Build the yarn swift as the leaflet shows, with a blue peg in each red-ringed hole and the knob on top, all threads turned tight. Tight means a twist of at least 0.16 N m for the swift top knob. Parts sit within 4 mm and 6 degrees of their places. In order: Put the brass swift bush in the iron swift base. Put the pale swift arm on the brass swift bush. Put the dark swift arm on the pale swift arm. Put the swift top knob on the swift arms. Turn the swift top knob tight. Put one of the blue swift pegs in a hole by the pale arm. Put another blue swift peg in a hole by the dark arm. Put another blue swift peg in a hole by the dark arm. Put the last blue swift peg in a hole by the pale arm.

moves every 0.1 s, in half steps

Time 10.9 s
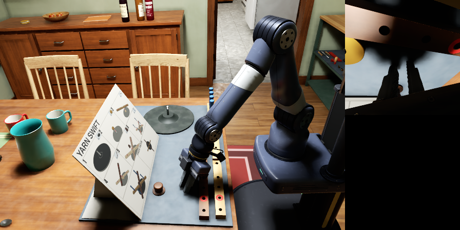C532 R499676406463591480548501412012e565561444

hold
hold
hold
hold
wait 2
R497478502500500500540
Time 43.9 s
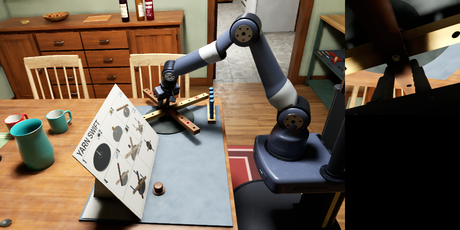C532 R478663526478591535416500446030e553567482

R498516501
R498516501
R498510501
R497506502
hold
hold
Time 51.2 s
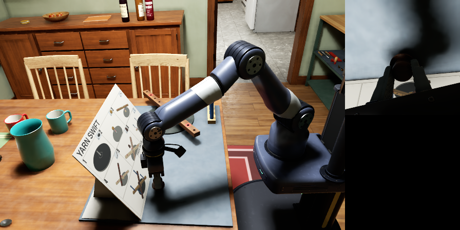C532 R478667407500600500513500401030e543576438

R498482513500492500500
R498480522499488498500
R496478534499484498500
R497472559500478500500
R501466582500472500500
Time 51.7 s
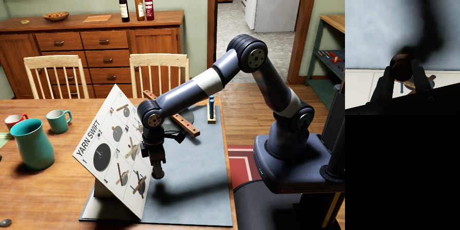C532 R478661415500600500526500404030e546572443

R502468598502470499500
R501472603502468499500
R500476606500470500500
R501478607500472500500
R500480606502472499500
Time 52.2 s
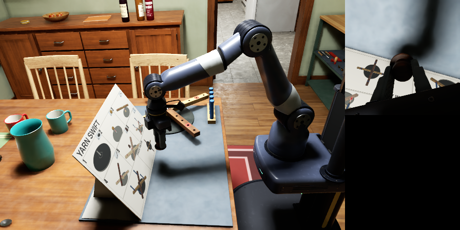C532 R480652443500600499552500415030e552565456

R500482606502472499500
R499482608500472500500
R501482607500472500500
R502484609502472499500
R500486610502472499500
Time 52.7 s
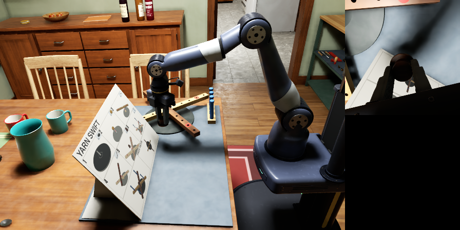C532 R481647472500600500573500432030e556563467

R499488608500472500500
R502490609500472500500
R500492606501470502500
R500496606503470501500
R500502606502468499500
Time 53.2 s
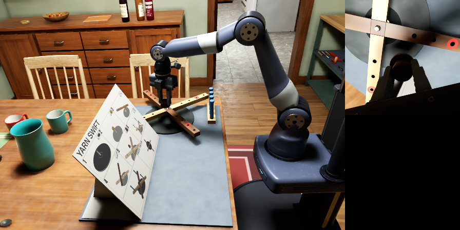C532 R483644502500600500589500454030e555565478

R500510594500468500500
R499514572500472500500
R498518545500480500500
R497522523502486499500
R496524514500490500500
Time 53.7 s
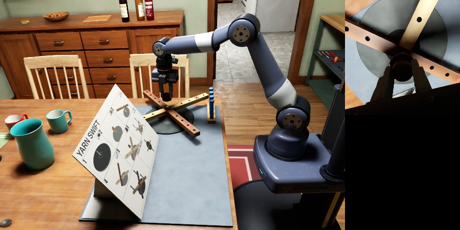C532 R484647518500600500597500476030e553568485

R498530508500494500500
R498532505
R497522502
R497510502
hold
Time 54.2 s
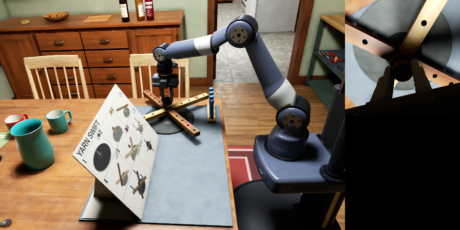C532 R484653519500600500598500479030e552569486

hold
R496512500
R494520497
R494520497
R497516502
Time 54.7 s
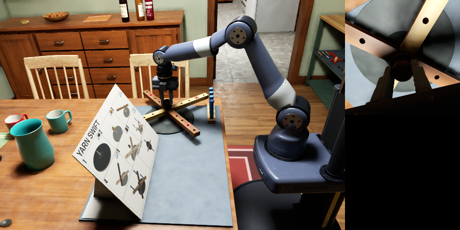C532 R483656518500600500598500479030e551570486

R498516504
R497516502
R497510502
hold
hold
R497504502500542500500
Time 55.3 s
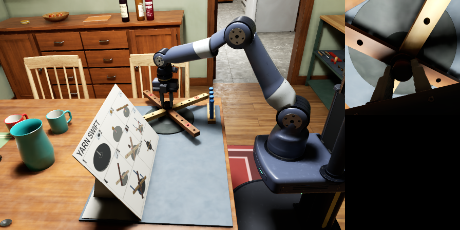C532 R484658518500600500598500478030e550570487

R497504502500586500500
R497504502500600500500
R497504502500600500500
R497504502500602500500
R497504502500602500500
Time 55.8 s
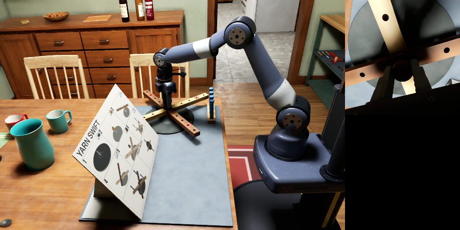C532 R484658518500600500544500410030e550570487

R497504502500602500500
R497502502500602500500
R498502504500600500500
R497502502500602500500
R497502502500602500500
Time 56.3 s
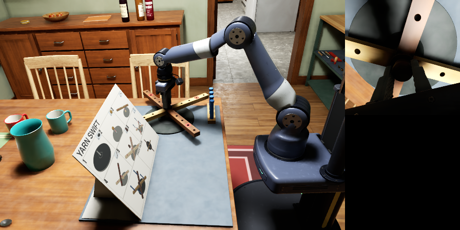C532 R484658518500600500451500413030e550570487

R497502502500602500500
R497502502500604500500
R497502502500604500500
R497502502500604500500
R497502502500604500500
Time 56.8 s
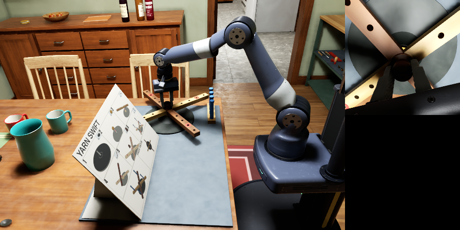C532 R484658518500600500400500491030e550570487

R497502502500602500500
R497502502500602500500
R497502502500600500500
R497502502500602500500
R497502502500602500500
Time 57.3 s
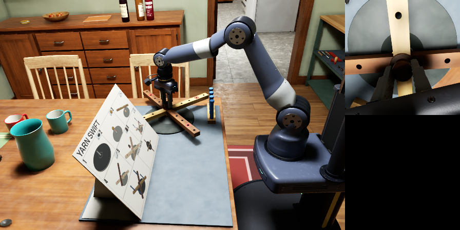C532 R484658518500600500436500577030e550570487

R497502502500602500500
R497502502500602500500
R497502502500596500500
R497502502500562500500
hold
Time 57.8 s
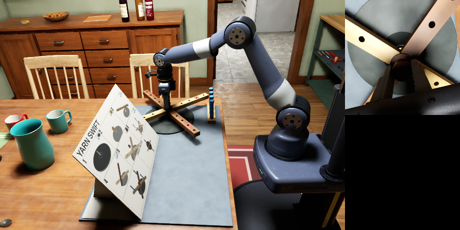C532 R484658518500600500514500599030e550570487

hold
R497502502500500500500
R497502502500500500510
R497502502500500500509
hold
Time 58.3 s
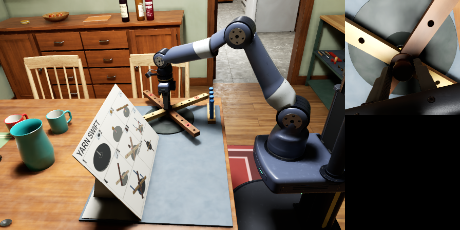C532 R483658518500600500515500599039e550570487

R498502504
R498502504500492500500
R498502504500454500500
R497504502500414500500
R497504502500398500500
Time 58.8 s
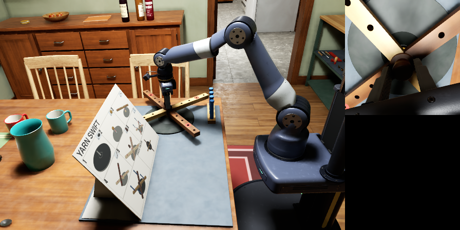C532 R484658518500600501482499598039e550570486

R497504502499392498500
R498502504499390498500
R496502505500390500500
R497502502500394500500
R497504502500392500500
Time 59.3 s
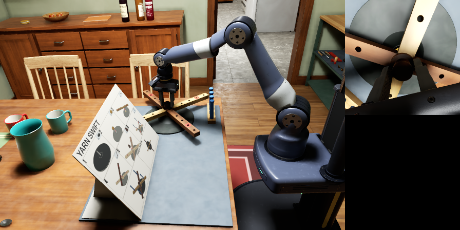C532 R484658518500600501406500535039e550570487

R497504502500392500500
R497502502500392500500
R497502502499392498500
R498502504499392498500
R498504504500392500500
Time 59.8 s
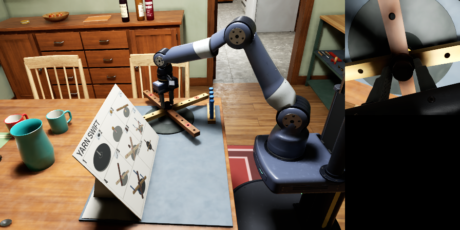C532 R484658518500600500428500431039e550570487

R497502502500392500500
R497502502500390500500
R497504502500392500500
R497504502500392500500
R497502502502392499500
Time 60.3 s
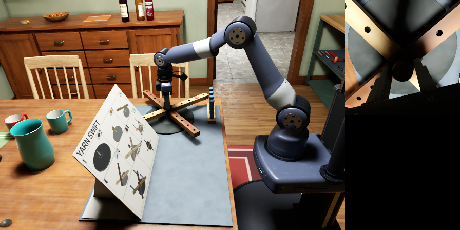C532 R484658518500600500523500403039e550570487

R497502502502392499500
R497502502500392500500
R496504505499394498500
R496504505499390498500
R497504502500394500500
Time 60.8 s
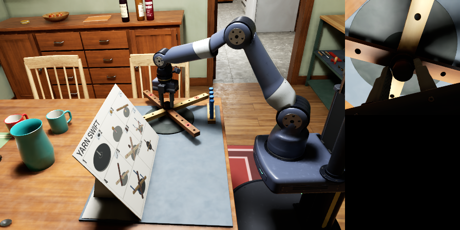C532 R483658518500600500595500469039e550571487

R497502502500392500500
R497502502500392500500
R498502504500390500500
R498502504500392500500
R497502502500398500500
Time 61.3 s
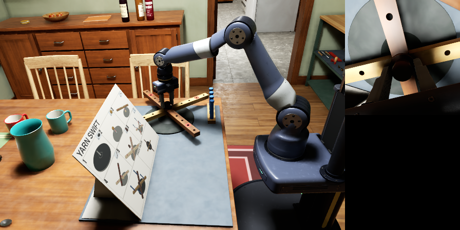C532 R484658518500600500576500565039e550570487

R497504502500438500500
R497504502500478500500
hold
R497502502500500500461
hold
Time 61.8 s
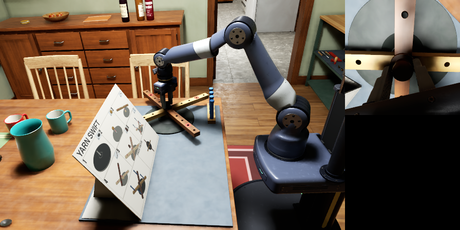C532 R484658518500600501562500578037e550570487

hold
hold
R497504502500508500500
R497504502500546500500
R497504502499588498500
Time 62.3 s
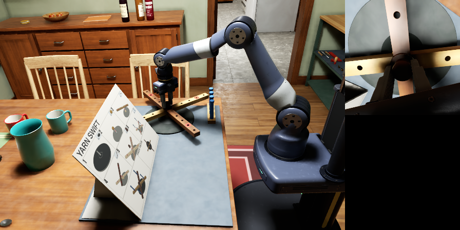C532 R484658518500600501573500568030e550570486

R498502504499606498500
R498502504500608500500
R498502504500610500500
R497502502500608500500
R497502502500610500500
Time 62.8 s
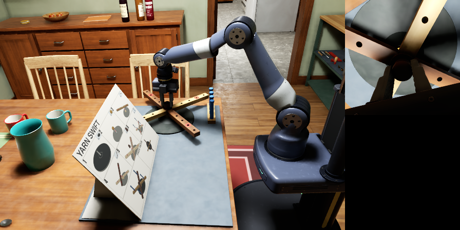C532 R484658518500600501593500464030e550570487

R497502502500610500500
R498502504500608500500
R498502504500610500500
R498502504500608500500
R497502502500608500500
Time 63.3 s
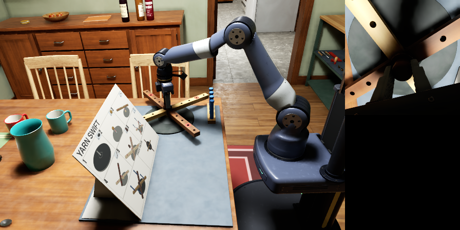C532 R483658518500600500527500404030e550570487

R497502502500608500500
R497502502501608502500
R498502504501610502500
R498502504500608500500
R497502502500608500500
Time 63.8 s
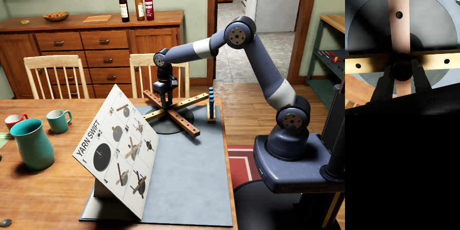C532 R483658518500600500431500427030e550570487

R497502502500608500500
R497502502500610500500
R497502502498606501500
R497502502498608501500
R497502502500608500500
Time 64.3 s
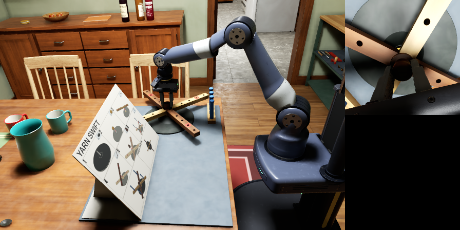C532 R484658518500600500405500531030e550570487

R497502502500606500500
R497500502500610500500
R497500502500610500500
R497500502500608500500
R497500502500610500500
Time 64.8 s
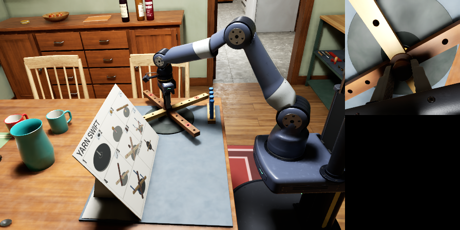C532 R484658518501600500477500597030e550571487

R497500502501602502500
R497500502501564502500
hold
R497500502500504500500
hold
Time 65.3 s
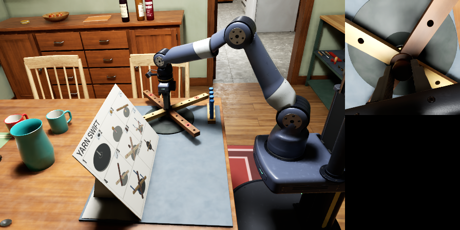C532 R484658518500600500516500599030e550570487

R497500502500500500510
R497500502500500500509
hold
hold
R498504504499492498500
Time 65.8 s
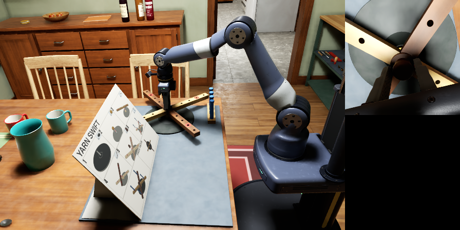C532 R484658518500600501515499599039e550570486

R498504504499454498500
R498504504500414500500
R497504502500396500500
R497502502500390500500
R497502502500390500500
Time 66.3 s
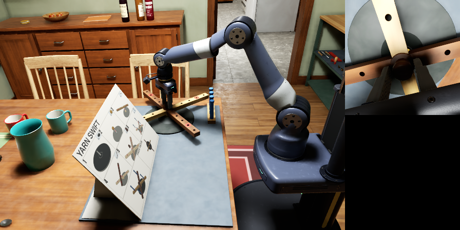C532 R484658518500600501444499583039e550570487

R498502504500392500500
R497504502499392498500
R497504502499392498500
R495502503500392500500
R498502504500390500500
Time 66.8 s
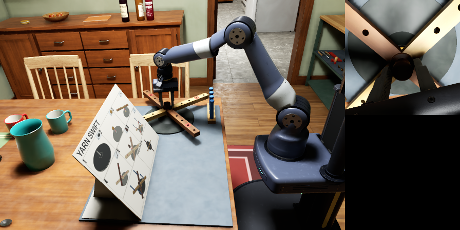C532 R483658518500600500401500485039e550570487

R498502504500392500500
R497504502500390500500
R497504502500392500500
R497502502500394500500
R497502502500390500500
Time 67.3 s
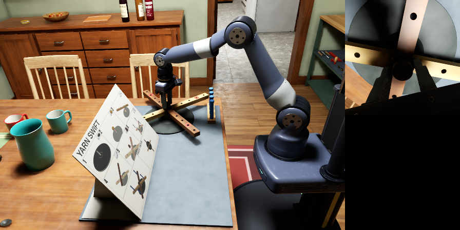C532 R484658518499600500453500412039e550570487

R497502502501392497500
R497504502501394497500
R497504502500392500500
R498502504500392500500
R498502504500392500500
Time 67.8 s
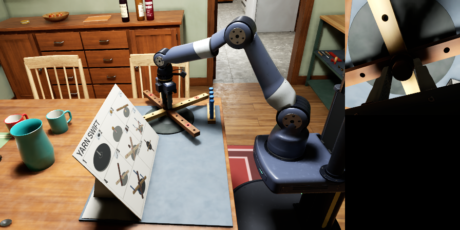C532 R484658518500600501560501420039e550570487

R495504503500394500500
R497502502500392500500
R497502502500392500500
R498502504500392500500
R498504504500392500500
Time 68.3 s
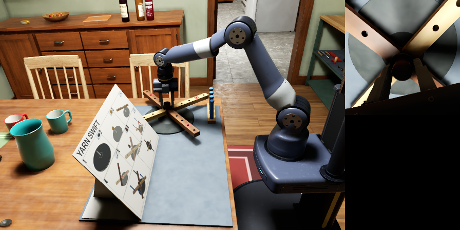C532 R484658518499600500599500510039e550570487

R497504502502394499500
R497502502502392499500
R497502502499398498500
R498502504499436498500
R497504502500478500500
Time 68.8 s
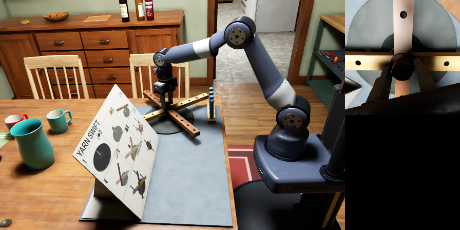C532 R484658518500600501563499578039e550570487

hold
R497502502500500500461
hold
hold
hold
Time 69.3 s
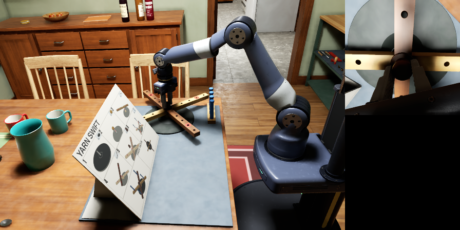C532 R484658518500600501563500578030e550570486

R495504503500508500500
R495504503500546500500
R496504505500586500500
R496502505500604500500
R498502504500608500500
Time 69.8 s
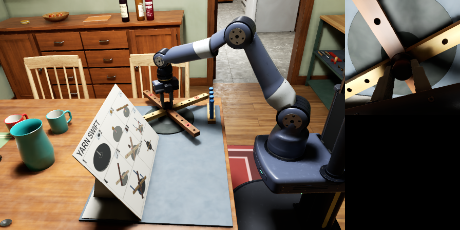C532 R484658518500600501597500525030e550570487

R498502504500610500500
R498502504500608500500
R498502504500610500500
R498502504500608500500
R498502504500608500500
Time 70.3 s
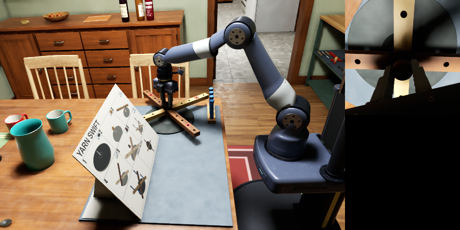C532 R483658518500600500578500438030e550570487

R498502504500610500500
R498502504501610502500
R498502504501608502500
R498502504500606500500
R498502504500608500500
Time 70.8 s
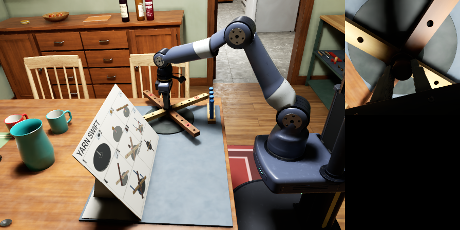C532 R483658518500600500486500401030e550570487

R498502504500608500500
R497502502500610500500
R497502502500608500500
R497502502500608500500
R497502502500610500500
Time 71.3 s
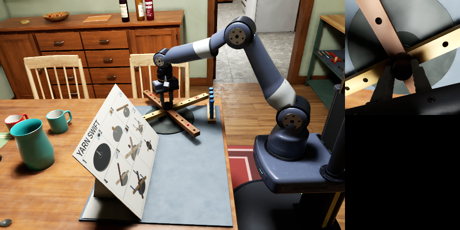C532 R483658518500600501404500470030e550570487

R497502502498608501500
R497502502498606501500
R497502502500608500500
R497502502500610500500
R497500502500610500500
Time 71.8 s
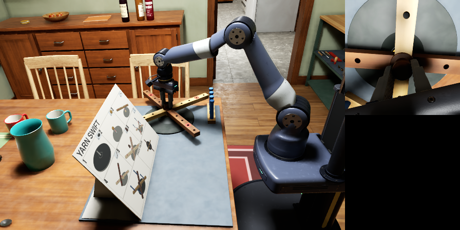C532 R484658518500600500425500566030e550570487

R497500502500606500500
R497500502500610500500
R497500502501610502500
R497500502501600502500
R495500503500564500500
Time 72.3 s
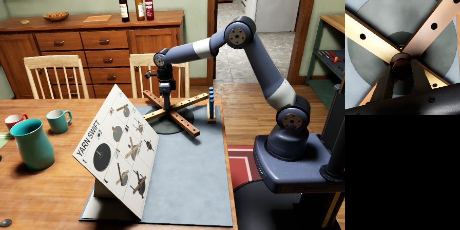C532 R484658518500600500512500599030e550570487

R495500503500522500500
hold
hold
R495500503500500500510
R495500503500500500509
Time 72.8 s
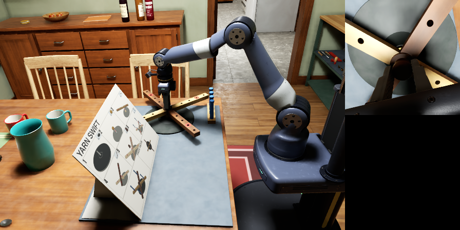C532 R483658518500600500516500599036e550571487

hold
hold
R499504503500474500500
R499504503500432500500
R497504502500404500500
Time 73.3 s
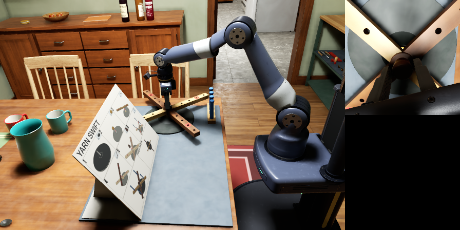C532 R484658518500600501482499598039e550570487

R497504502500394500500
R497502502499394498500
R498502504499392498500
R498504504500394500500
R497504502500392500500
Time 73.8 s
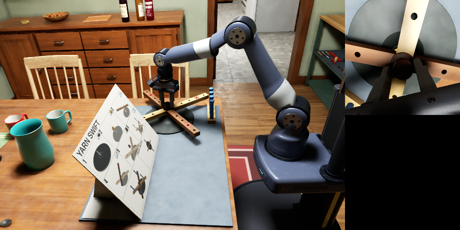C532 R484658518500600501407500537039e550570487

R497502502500394500500
R497502502500394500500
R497502502499394498500
R497504502499392498500
R496504505500394500500
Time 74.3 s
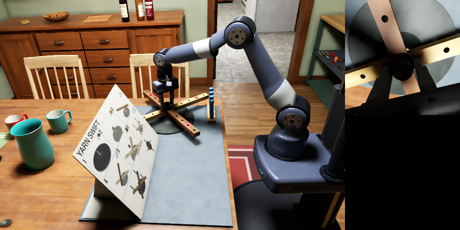C532 R484658518500600500419500441039e550570487

R498502504500396500500
R497502502500394500500
R497502502500394500500
R497502502500394500500
R497504502500392500500
